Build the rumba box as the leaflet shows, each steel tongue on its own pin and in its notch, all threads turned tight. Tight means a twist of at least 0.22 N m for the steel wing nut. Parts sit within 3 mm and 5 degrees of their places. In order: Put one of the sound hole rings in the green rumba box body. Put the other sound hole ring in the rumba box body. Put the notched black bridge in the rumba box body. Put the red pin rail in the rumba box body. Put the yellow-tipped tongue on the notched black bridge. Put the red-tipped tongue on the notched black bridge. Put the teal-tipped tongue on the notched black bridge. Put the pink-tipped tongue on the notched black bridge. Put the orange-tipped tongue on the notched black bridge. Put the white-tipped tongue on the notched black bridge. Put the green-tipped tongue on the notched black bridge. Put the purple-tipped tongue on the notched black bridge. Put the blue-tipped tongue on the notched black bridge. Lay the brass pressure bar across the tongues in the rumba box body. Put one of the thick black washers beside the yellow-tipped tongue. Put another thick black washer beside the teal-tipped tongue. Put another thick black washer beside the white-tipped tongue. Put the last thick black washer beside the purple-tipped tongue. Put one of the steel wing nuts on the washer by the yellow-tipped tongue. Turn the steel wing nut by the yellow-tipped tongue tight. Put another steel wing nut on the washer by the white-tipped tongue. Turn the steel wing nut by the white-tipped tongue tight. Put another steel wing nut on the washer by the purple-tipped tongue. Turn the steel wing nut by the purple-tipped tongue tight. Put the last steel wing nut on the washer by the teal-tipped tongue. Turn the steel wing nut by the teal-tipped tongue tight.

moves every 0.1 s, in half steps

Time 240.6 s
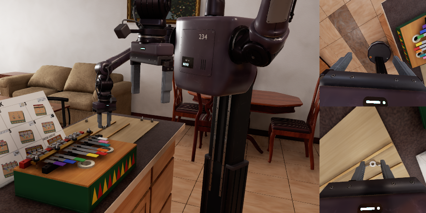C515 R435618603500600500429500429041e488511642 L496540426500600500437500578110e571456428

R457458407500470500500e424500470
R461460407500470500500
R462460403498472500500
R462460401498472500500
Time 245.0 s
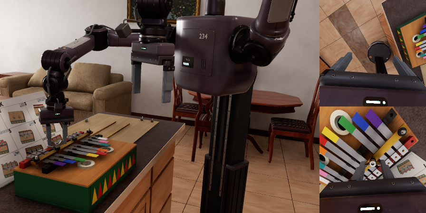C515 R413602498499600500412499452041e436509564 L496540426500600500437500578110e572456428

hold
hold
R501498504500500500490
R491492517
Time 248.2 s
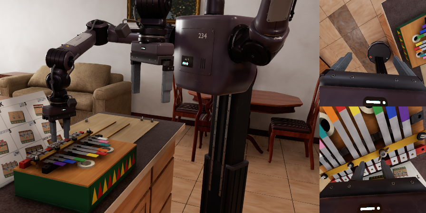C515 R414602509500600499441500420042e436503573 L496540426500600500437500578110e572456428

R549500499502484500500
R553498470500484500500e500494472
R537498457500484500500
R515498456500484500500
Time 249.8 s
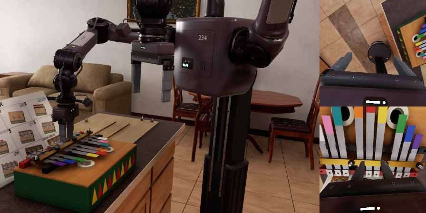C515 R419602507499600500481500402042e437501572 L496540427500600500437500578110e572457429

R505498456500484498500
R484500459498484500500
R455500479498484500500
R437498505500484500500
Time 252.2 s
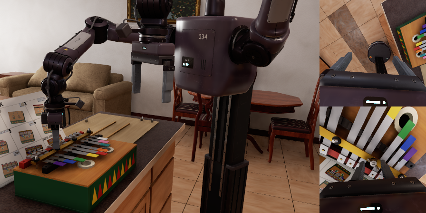C515 R413605498500600500532500405042e437501561 L496540426500600500437500578110e572456429

R510504500
hold
R502498500500500500460
R502498500500500500460
R504498503500500500460
R504498503
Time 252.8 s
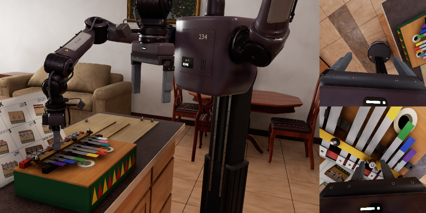C515 R414605498501600500532500405042e437501561 L496540426500600500437500578110e572456429

hold
R502498500500500502469
hold
hold
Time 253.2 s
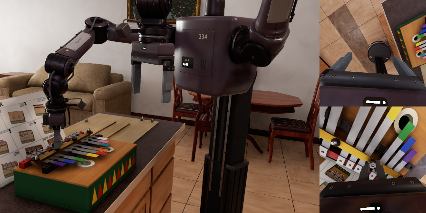C515 R414605498500600500532500405016e437501561 L496540426500600500437500578110e572456429

R502498500500508500500
R502498500500544500500
R502498500500584500500
R502498500500604500500
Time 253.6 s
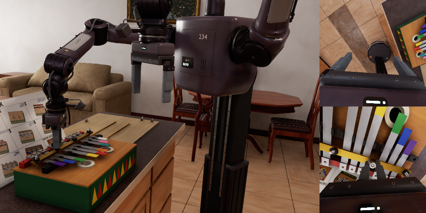C515 R414605498500600500509500400016e437503562 L496540426500600500437500578110e572456429

R502498500500606500500e500522498
R502498500500606500500
R502498500500606500500
R502498500500606500500
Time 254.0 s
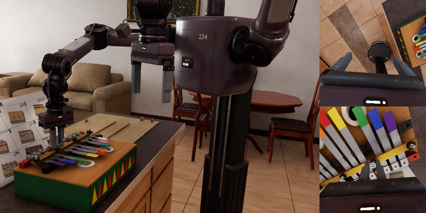C515 R414605498500600500427500431016e437508563 L496540426500600500437500578110e572456429

R502498500500606500500e501514494
R502498500500606500500e501498490
R502498502500606500500
R504498503500606500500e499500492
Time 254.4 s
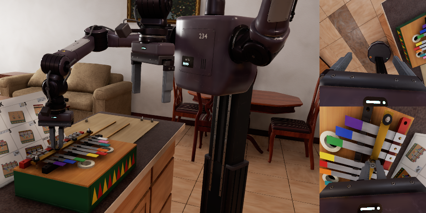C515 R413605498500600500400500505016e437510564 L496540426500600500437500578110e572456428

R504498503500606500500
R504498501500608500500e501502492
R504496501500608500500
R504496501500608500500e500510490
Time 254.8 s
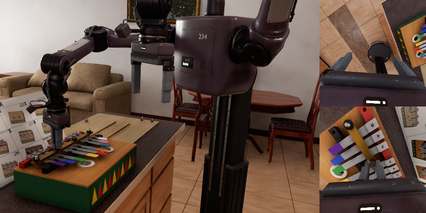C515 R413605498500600500434500575016e436510564 L496540426500600500437500578110e572456429

R504496501500600500500
R504496501500564500500
hold
R504496501500508500500
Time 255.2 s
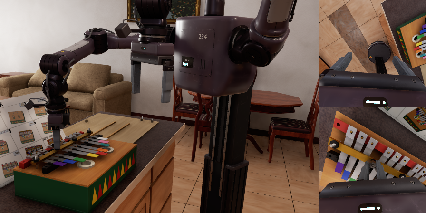C515 R413605498500600500475500597017e437512564 L496540426500600500437500578110e572456429

hold
hold
R504496501500536500500
R504496501500564500500
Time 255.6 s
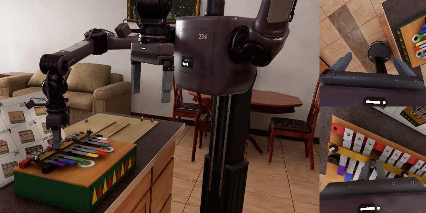C515 R413605498500600501491499600017e437513564 L496540426500600500437500578110e572456429

R504496501500550500500
hold
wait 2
R504496501500506500531
hold
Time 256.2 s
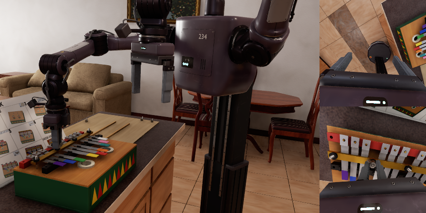C515 R413605498500600501504499600017e437514565 L496540426500600500437500578110e572456429

hold
hold
hold
hold
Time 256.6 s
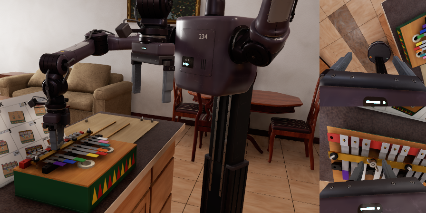C515 R414605498500600501506499600048e437514564 L497540426500600500437500578110e572456429

hold
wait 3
R504498503
hold
hold
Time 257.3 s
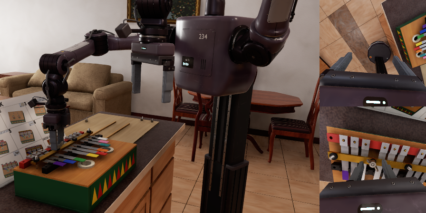C515 R414605498500600501507499600048e437514565 L496540426500600500437500578110e572456429

R501472504
R503448509500498500500e499464506
R506444529498490500500e496448526 Le490498500
R508454554500482500500e499452544
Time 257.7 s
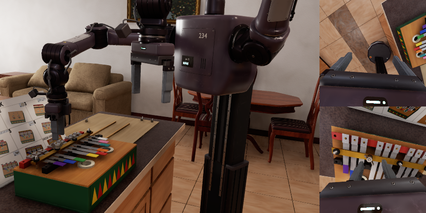C515 R414597501500600500503500600048e436507569 L496540426500600500437500578110e572455428

R509470574500478500500e503464563
R509482588500474500484e508468570
R509494600500468500500e514478583
R508500606500466500500
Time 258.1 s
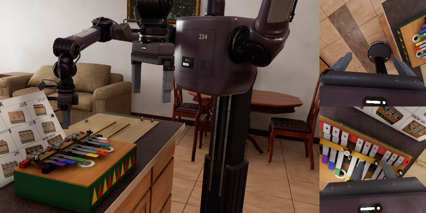C515 R415593520500600500483500599048e438500586 L496540426500600500437500578110e572456429

R508502610500466500500
R506502610500464500500
R505504612502464498500
R502504609502464500500
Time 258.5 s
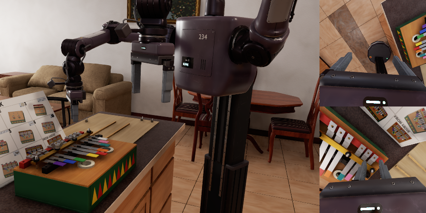C515 R416593544500600500457500590032e446503608 L496540427500600500437500578110e572456429

R498506609500464500500
R496506609500464500500
R490506608502462500500
R484506609502462500500
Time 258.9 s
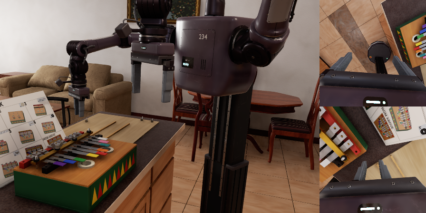C515 R415595568500600500434500575032e459508624 L496540427500600500437500578110e572456429

R480506606500464500500
R476506606500464502500
R474506605502462502500
R472506605502462500500
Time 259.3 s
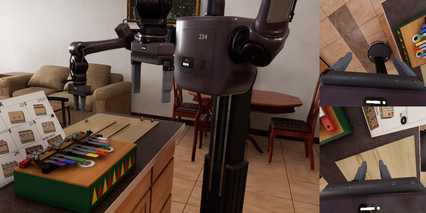C515 R408597595500600500414500551032e469511632 L496540427500600500437500578110e572456429

R468506602502464500500
R466506602500464502500
R465506602500462502500
R463504602502462500500
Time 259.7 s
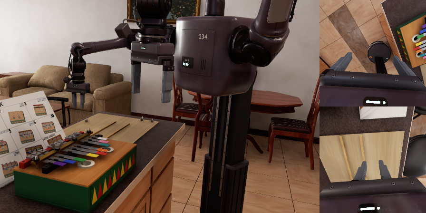C515 R400599618500600499403500525032e470510633 L496540427500600500437500578110e572456429

R459504599502464500500
R455506596502468502500
R458506591500474502500
R461506585500480500500
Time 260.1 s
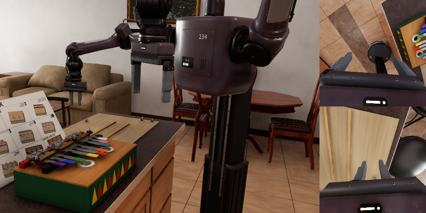C515 R391601639501600499400501504032e462509627 L496540427500600500437500578110e572456429

R465504574502488500500e425510420
R469502560502494502500
R476494541
R493496517502498502500
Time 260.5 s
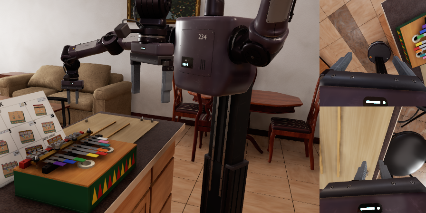C515 R384602651501600500400500499032e448515610 L496540426500600500437500578110e572456429

hold
hold
hold
hold
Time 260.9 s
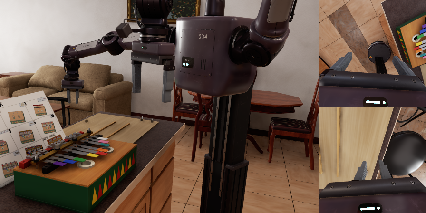C515 R384602651500600500400500499032e448515610 L497540427500600500437500578110e572456429

R503498496
R503498494
R505496493
hold
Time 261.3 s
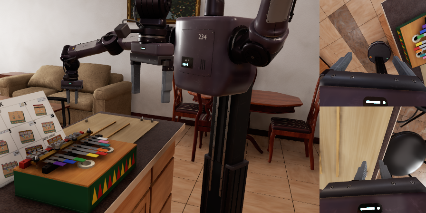C515 R384602650500600500400500499032e448515610 L496540426500600500437500578110e572456429

hold
hold
hold
B497498500
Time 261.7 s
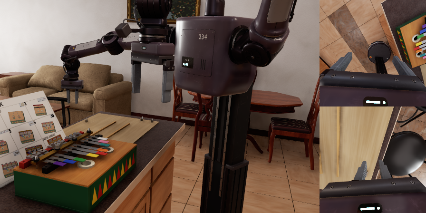C515 R384602650500600500400500499032e448515610 L496540427500600500437500578110e572456429

B487492500
B474483501
R511500510500500500500 B462476501
B456473500
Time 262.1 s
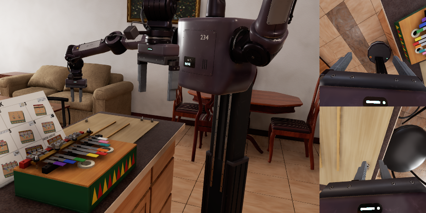C515 R388602663500600501400500498032e452515621 L501541439500600500437500578110e577456440

R509500509 B456473499
B462476500
B472482501
B486491501
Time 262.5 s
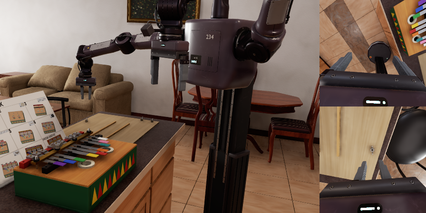C515 R395602682500600499400500499032e458515640 L508539459500600499437501578110e582456459

hold
hold
hold
hold
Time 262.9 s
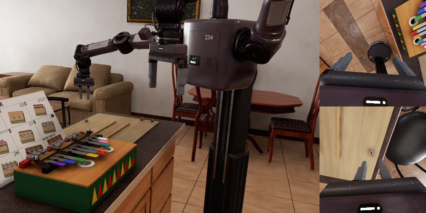C515 R393601678500600501400500498032e458515640 L507541455500600501437500578110e582456459

hold
hold
hold
hold
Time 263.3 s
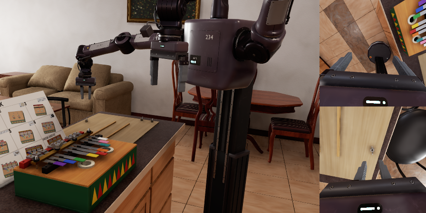C515 R395602682500600500400500499032e458515641 L507540458500600500437500578110e583456460

hold
R505496495
R508502499 L504502501
R508514503e498520498 L505512505e494516501
